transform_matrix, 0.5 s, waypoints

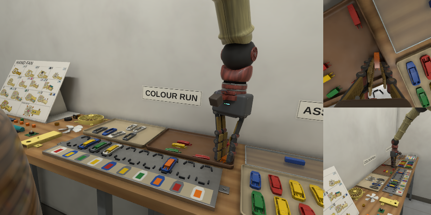R 607 -241 27, -1 0 -100, -40 -92 0, 17. Base. Camera 85 -257 267, 90 38 -22, 40 -92 4
matrix: 0.916 -0.400 -0.007 0.607 -0.400 -0.916 0.003 -0.241 -0.008 0.000 -1.000 0.027; gripper: 0.017
base: 0.000 0.000 0.000

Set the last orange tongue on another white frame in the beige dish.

matrix: 0.920 -0.392 -0.007 0.607 -0.392 -0.920 0.004 -0.241 -0.008 -0.001 -1.000 0.027; gripper: 0.009
